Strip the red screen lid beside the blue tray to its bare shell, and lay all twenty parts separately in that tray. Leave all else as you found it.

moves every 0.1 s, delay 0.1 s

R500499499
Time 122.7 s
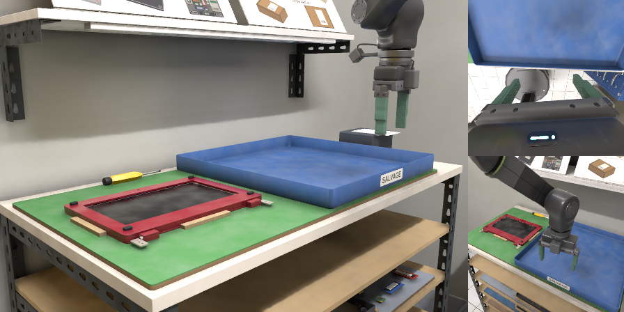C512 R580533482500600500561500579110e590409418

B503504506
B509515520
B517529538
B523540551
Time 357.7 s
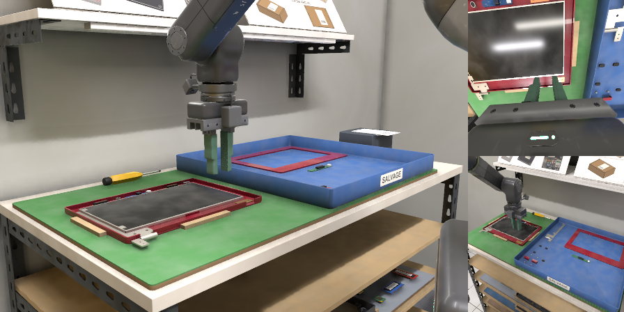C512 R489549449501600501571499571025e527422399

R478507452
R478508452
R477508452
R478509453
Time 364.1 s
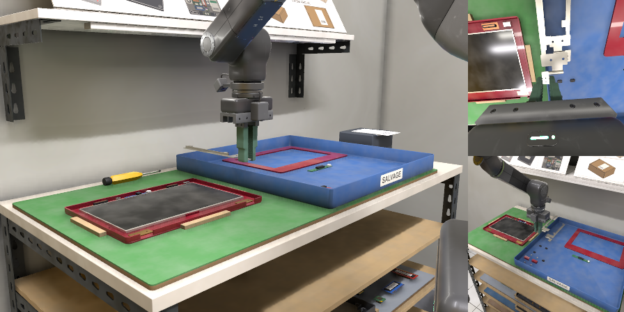C512 R507550486500600500571501571013e535431421

R520514538
R517518530
R512520523
R507519514
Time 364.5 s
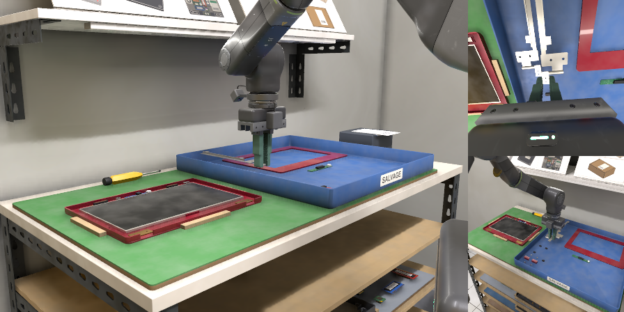C512 R515558500500600500571500571013e537440432

R503516505
R501509500
R500503499500501500510
R500500499500501500507
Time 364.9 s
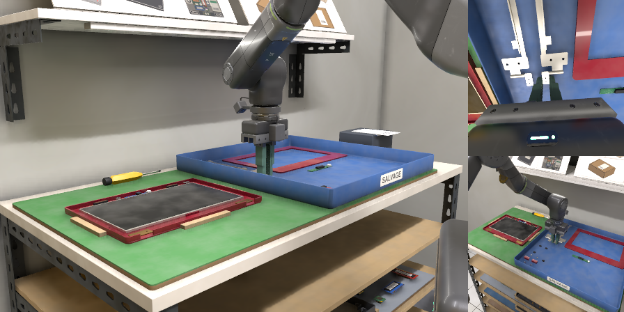C512 R516563502500600500571500570013e537444434

hold
hold
hold
hold
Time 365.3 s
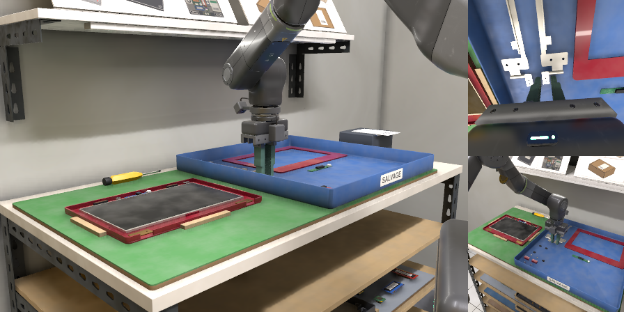C512 R516563502500600500571500570020e537444434

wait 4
R500499498
R500499497
hold
hold
hold
R500492499
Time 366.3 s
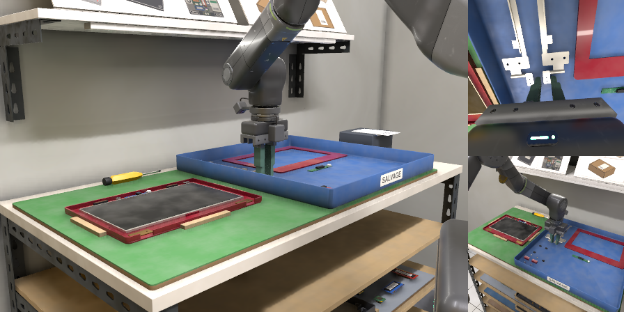C512 R515563501500600500571500570020e536444434

R497485496
R489480487
R480477477
R473477470501500499500
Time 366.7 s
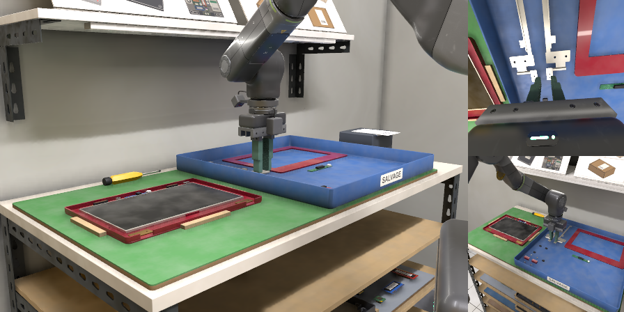C512 R512557498500600500571500570020e535438428

R468480465
R465486462501499499500
R464492462501499499535
R464497461501500499500
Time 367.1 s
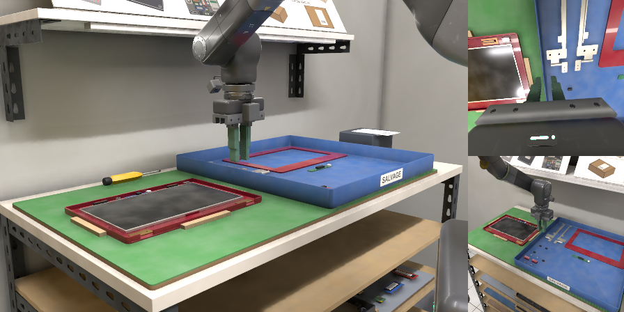C512 R497549483502600502571498571020e529432417

R464500461501500499540
R464503461501500500540
R464505461500500500540
R464506461500500499540
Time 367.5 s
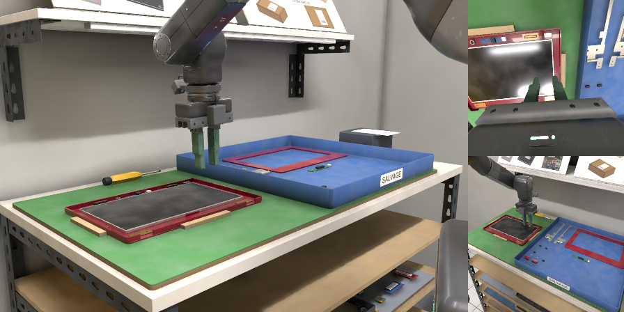C512 R480550466503600503571496570047e520431407

R464507462501500499532
R464508462
R465508462501500500500
R467509464501500499500
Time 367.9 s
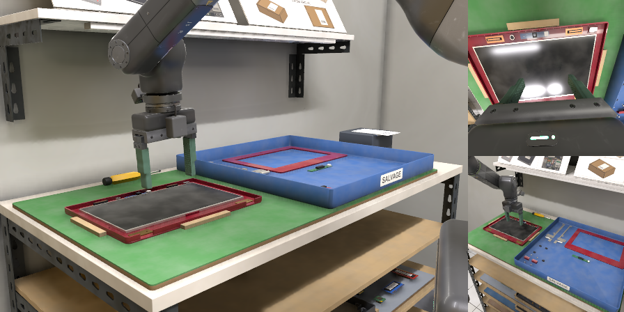C512 R464554449504600505571494570090e511434397

R469509467
R475507474
R483506481500500500500
R492502490
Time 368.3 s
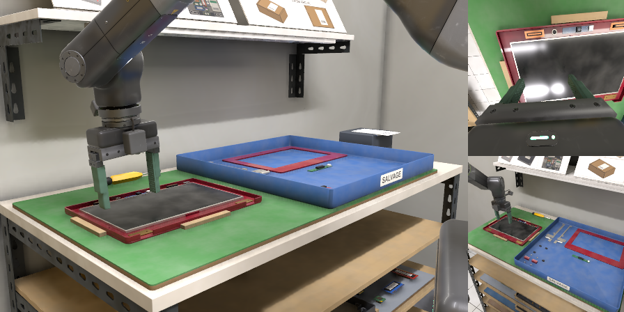C512 R451557436506600505571492570090e504438391

hold
hold
R501500500
hold
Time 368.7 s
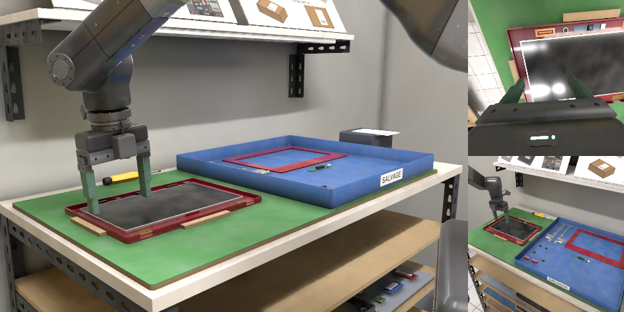C512 R450558434506600505571492570090e503439390

hold
hold
R501500501
hold
R501499500
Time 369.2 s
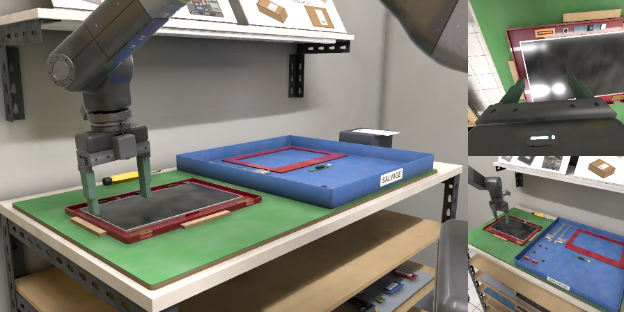C512 R450558435506600505571492570090e503439391

hold
hold
R501507500
R502513500
R501510500
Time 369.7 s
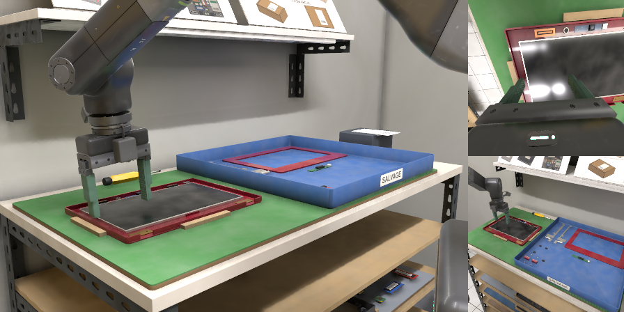C512 R450561435506600505571492570090e502440391

R501503500
R504501503
R508501506
R511501509
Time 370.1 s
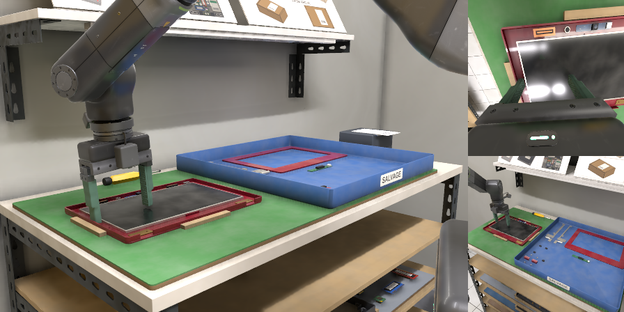C512 R451562436505600505571493571091e502440392

R510501509
R508501508
R506500505
R504500503
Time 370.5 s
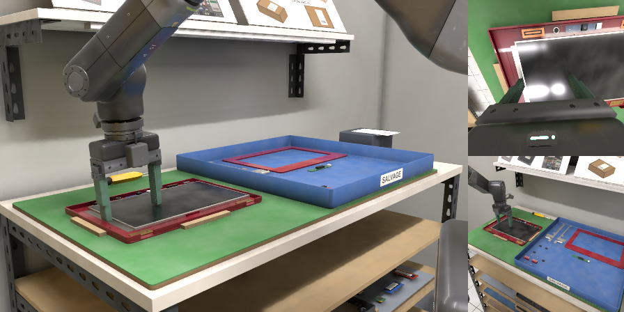C512 R454562438505600505571493571091e504440394

R504499502
R504497502
R503495502502500499500
R503490502505500496500
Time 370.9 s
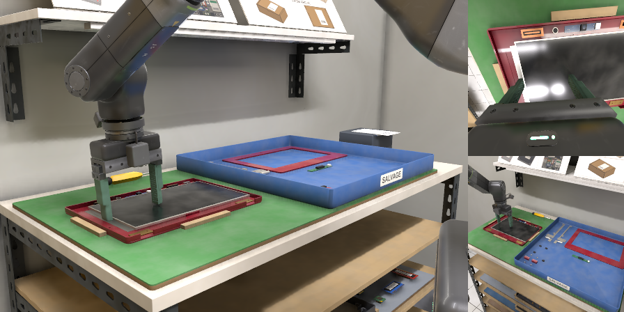C512 R454562439505600506571493570091e504439394

R503487502508500492500
R503485501510500489500
R503483501512500488500
R503481501513500487500
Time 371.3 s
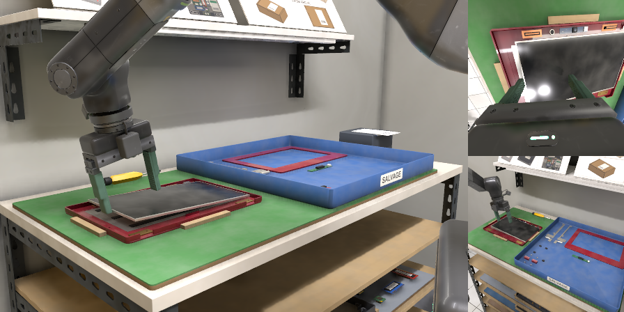C512 R454555439518596519568474568091e502439388

R503481501514500486500
R503482501514500486500
R503482501514500486500
R504483502513500487500
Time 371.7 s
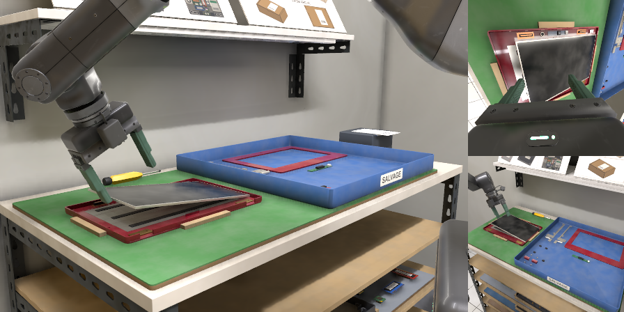C512 R453547438536585537561448560091e497442383

R505485503513500487479
R505485503513500487500
R504486503513500487460
R503488502512500488460
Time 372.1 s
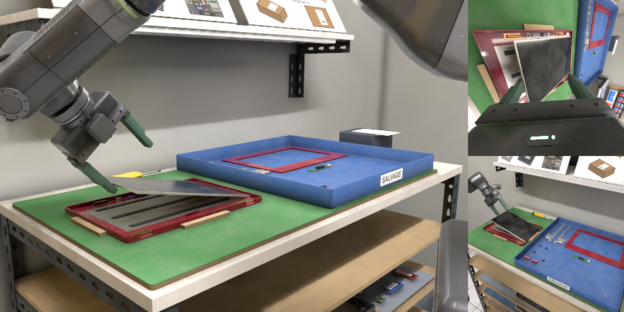C512 R454541439551569551549428549091e493448379

R502491501511500489460
R501492500511500490460
R501493500510500491463
R501494500508500492500
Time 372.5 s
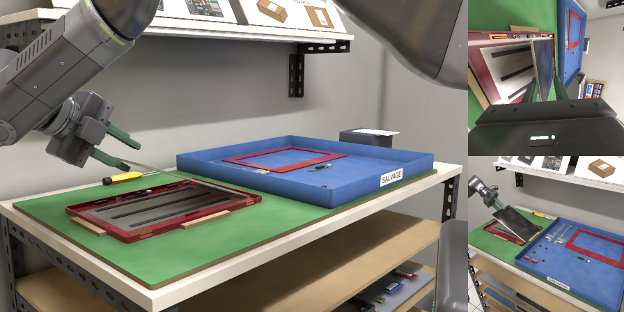C512 R454538439561551561537414536013e488454377

R501495500506500494500
R501497500504500496500
R501498500503500497500
R501498500
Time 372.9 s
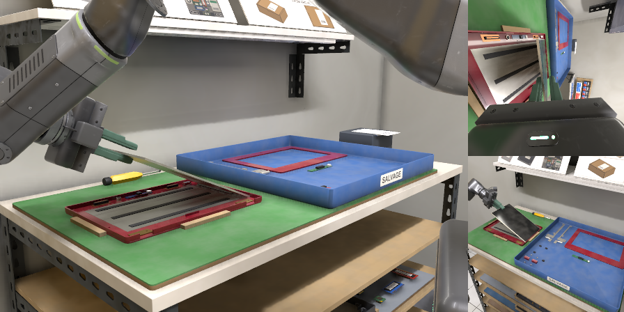C512 R454537439564542564530409530014e486458377

hold
hold
hold
R501501499500500500495
R500503499
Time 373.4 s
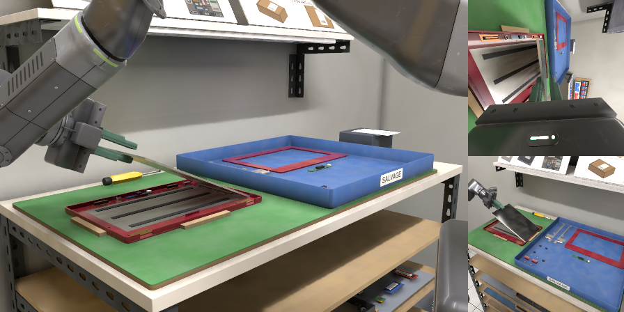C512 R454537439564542564530409530014e486458377

hold
hold
R501499500500500500497
hold
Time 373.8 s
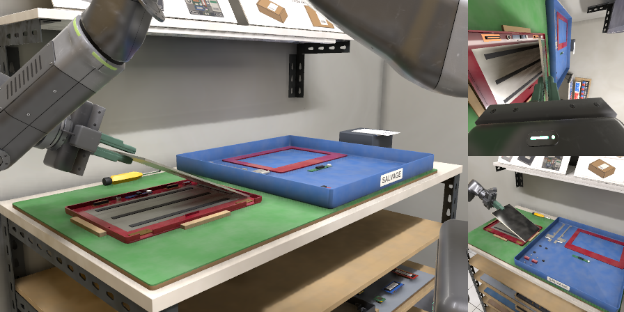C512 R454538439564542564530409530003e486459377

R501499500
hold
R501499500500500500497
hold
hold
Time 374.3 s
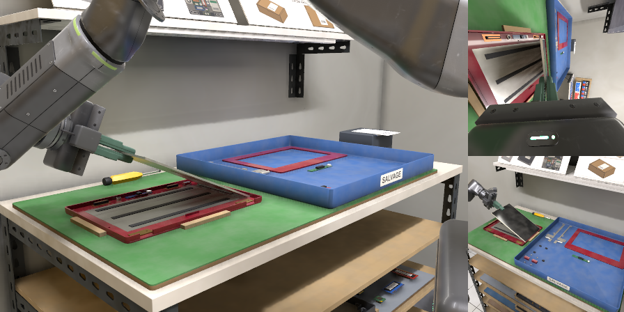C512 R454538439564542564530409530003e486459377

R501497500500500500504
R501495500
R501490499
R500487498
R499490498
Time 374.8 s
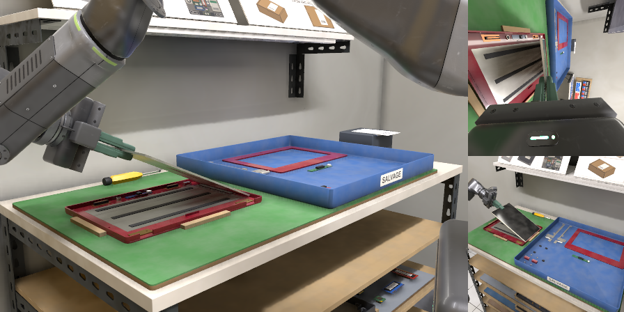C512 R454535438564543564530410530003e487457376

R500496499
R501499500502500499500
hold
hold
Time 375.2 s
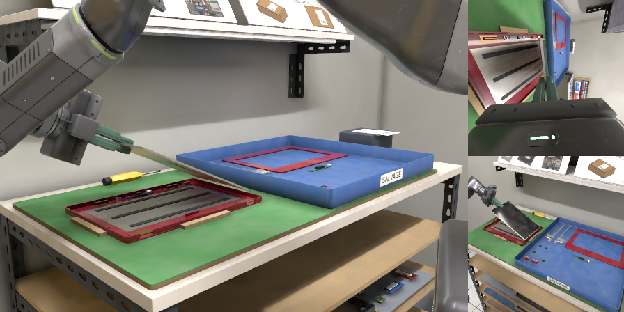C512 R453534438564542564530409529003e487457376

hold
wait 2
R502498500
hold
hold
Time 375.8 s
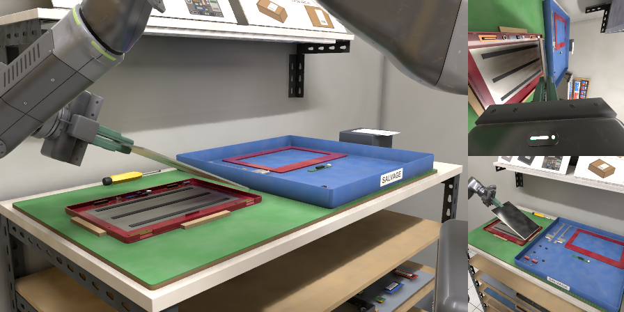C512 R454533438564542564530409529003e487457376

hold
R507490504
R516481508
R526476513
R533476517
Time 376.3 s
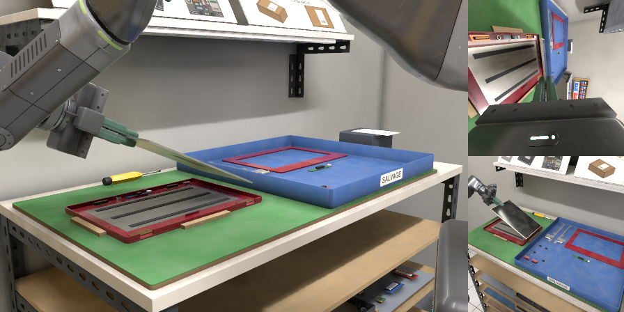C512 R458528440564542564530409529003e492449378

R540483521
R545492523
R548498524
R548499525
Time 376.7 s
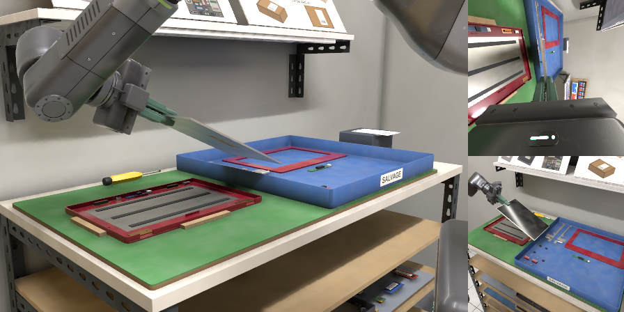C512 R476523450564542564530409529003e502437384

R548498525
R548498524
R548499524
R548499524
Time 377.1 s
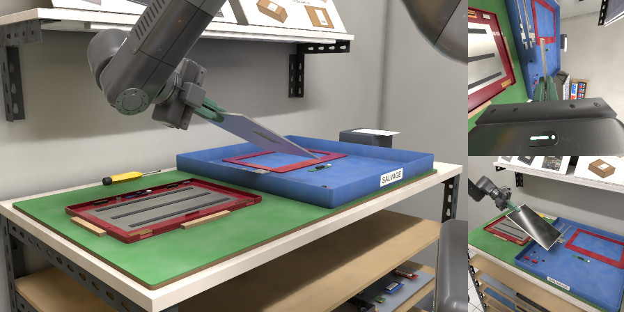C512 R498523461564542564530409529003e512430392

R548498524
R548498524
R548499524
R547499524
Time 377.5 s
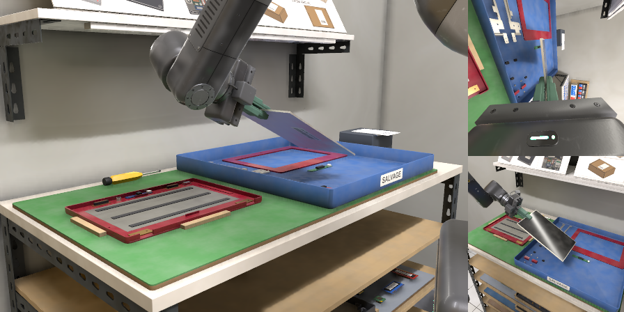C512 R519523472564542564530409530003e523425400

R547498524
R548498523
R548499523
R546500523
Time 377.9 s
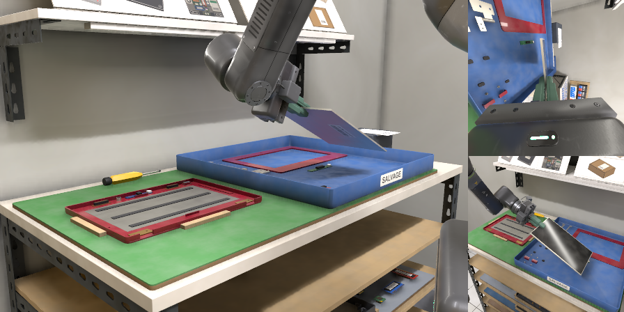C512 R540523483564542564530409530003e536422409

R541507521
R534515516
R521523509
R509526503
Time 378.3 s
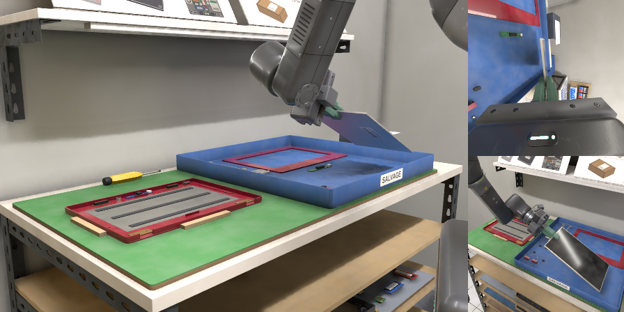C512 R557528492564542564530409530003e543425419

R502522500
R500514499
R500506499
hold
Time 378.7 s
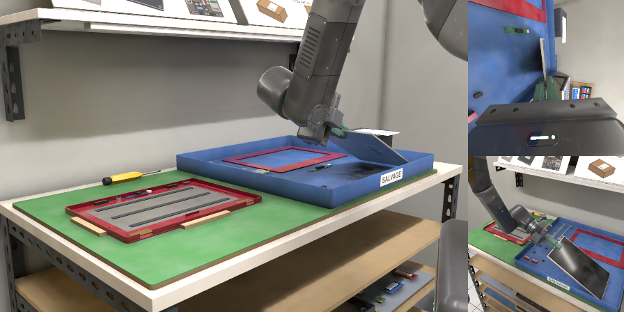C512 R558537493564542564530409530003e541430424

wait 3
R500498498
hold
R500498498
R500498498
hold
hold
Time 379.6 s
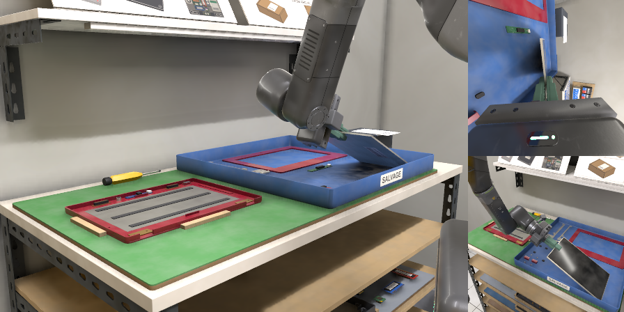C512 R558537493564542564530409530003e540430424

R501497499500500500515
R501497500499500501529
R501499499499500501500
R500503498498500502533
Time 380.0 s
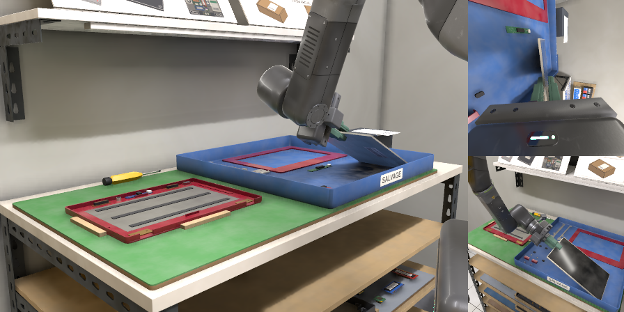C512 R558537493564544563531410531031e541429423

R499508497497500503500
R498513497496500505508
R498517496494500506500
R498519496493500506500
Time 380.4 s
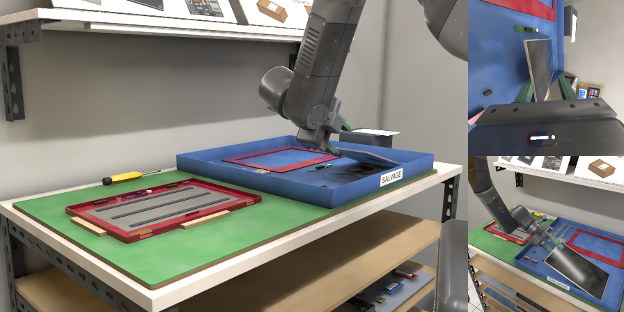C512 R557543492560553560537415537050e541430424

R498522496494500506500
R498523496494500507500
R498521496494500507500
R498517496494500506500
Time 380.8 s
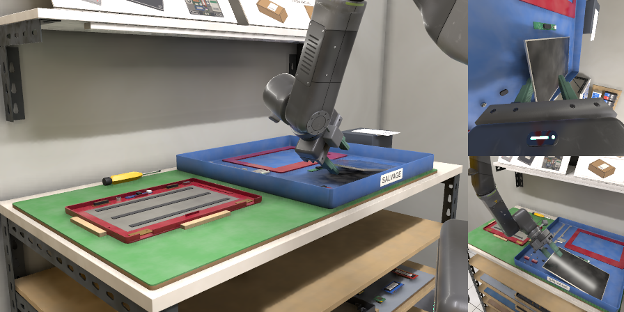C512 R556553491555564554546423545050e541433427

R497511496494500505500
R497506495495500505500
R496503495494500507500
R497501495493500508500
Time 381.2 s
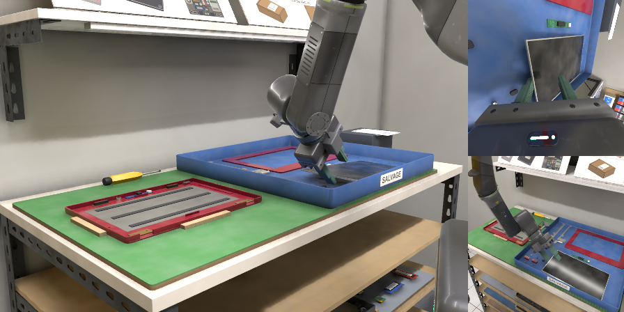C512 R555557489549573548552432551050e542432427

R497501496493500507500
R498502497493500507500
R499502498492500508500
R500502497491500509500
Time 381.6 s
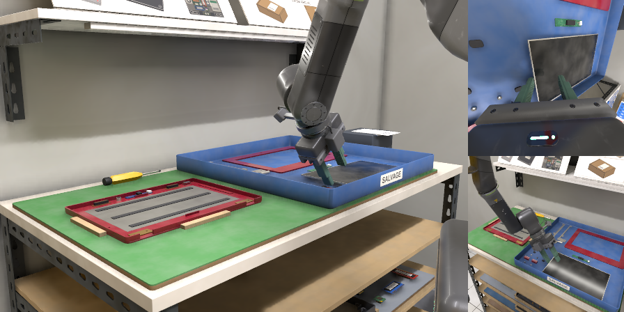C512 R554558488539583539559445559050e545429425

R499502497490500510500
R500503498489500510500
R500504498489500511500
R499503498489500511500
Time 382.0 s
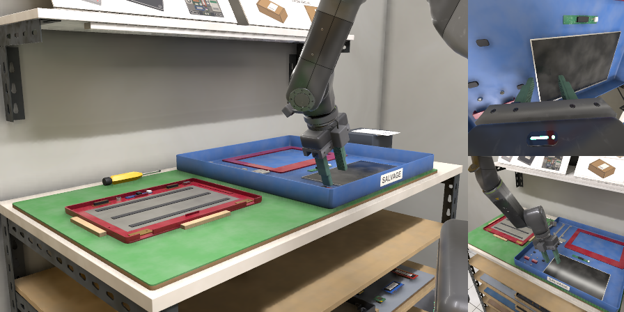C512 R553560488525594525567465566050e548428425

R499501498493500507500
hold
hold
hold
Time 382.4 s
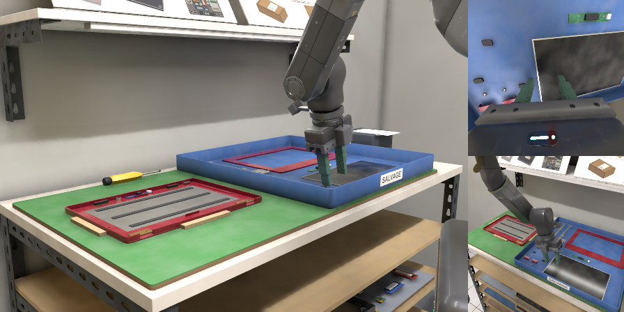C512 R553560488519596519568474568050e550428426

R500495499
R497491498500500500487
R488488497500500501500
R478487497499500501474
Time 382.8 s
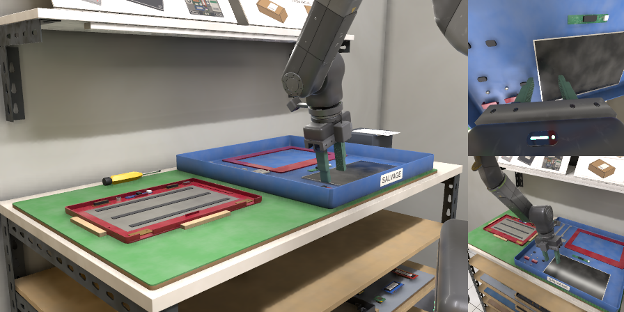C512 R550557487518597519569474568038e549426424

R469488496498500502500
R462489495497500503500
R456489494497500503500
R452491495497500503500
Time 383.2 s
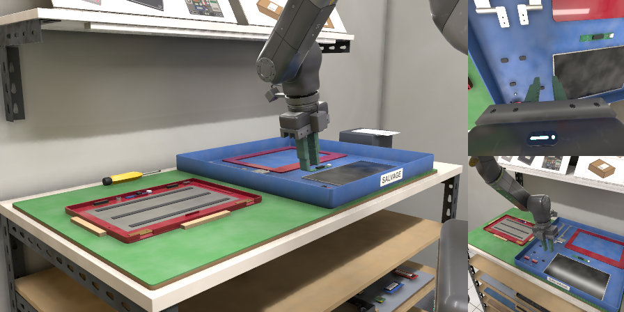C512 R534552486515598515569479569024e543425419

R449493495497500503500
R448494495497500504500
R448496496497500504500
R448498497497500504500
